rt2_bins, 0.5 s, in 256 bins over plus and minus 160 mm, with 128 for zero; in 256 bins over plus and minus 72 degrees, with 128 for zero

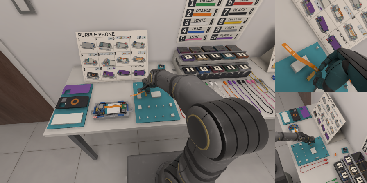R 478 64 43, -1 -3 -100, 98 19 -2, 0, tips 15 30 90, 16 46 92, 6 36 60. Base. Head -5 48. Camera 18 152 555, 67 -6 -74, -9 -100 0

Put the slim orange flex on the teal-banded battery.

0 78 203 127 125 128 120 255 128 128 128 128 127 128 128 128 127 128 128 128 128 128
